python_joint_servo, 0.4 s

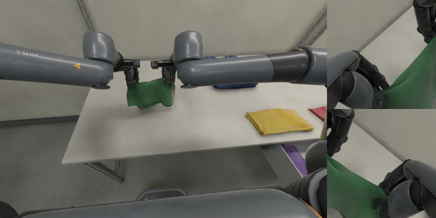R joints 84 68 -79 131 57 -70 85, 540 -58 1019, 2 6 -100, 99 10 2, 2, tips 22 43 121, 25 63 125, 6 60 126, -13 53 121. L joints 118 72 -116 130 64 -46 86, 549 84 1017, -1 -7 -100, -99 16 0, 4, tips 13 -40 122, 25 -60 125, 6 -60 127, -13 -52 121. Torso joints 618. Base. Head -5 52. Camera 125 -7 1365, 61 -5 -79, -9 -100 0
right.servo_j([1.470, 1.193, -1.376, 2.280, 0.988, -1.214, 1.478])
right.gripper.move(0.002)
right.move_thumb(0.022, 0.043, 0.121)
right.move_index(0.025, 0.063, 0.125)
right.move_middle(0.006, 0.060, 0.126)
right.move_ring(-0.013, 0.053, 0.121)
left.servo_j([2.056, 1.258, -2.032, 2.266, 1.123, -0.803, 1.498])
left.gripper.move(0.004)
left.move_thumb(0.013, -0.040, 0.122)
left.move_index(0.025, -0.060, 0.125)
left.move_middle(0.006, -0.060, 0.127)
left.move_ring(-0.013, -0.052, 0.121)
torso.move(0.618)
base.move(0.000, 0.000, 0.000)
head.move(-0.086, 0.909)

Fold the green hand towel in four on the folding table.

right.servo_j([1.464, 1.206, -1.368, 2.267, 1.007, -1.166, 1.401])
right.gripper.move(0.000)
right.move_thumb(0.023, 0.073, 0.103)
right.move_index(0.023, 0.036, 0.113)
right.move_middle(0.006, 0.045, 0.118)
left.servo_j([2.058, 1.252, -2.026, 2.287, 1.101, -0.851, 1.578])
left.gripper.move(0.000)
left.move_thumb(0.023, -0.077, 0.101)
left.move_index(0.023, -0.034, 0.113)
left.move_middle(0.006, -0.043, 0.118)
left.move_ring(-0.012, -0.045, 0.118)
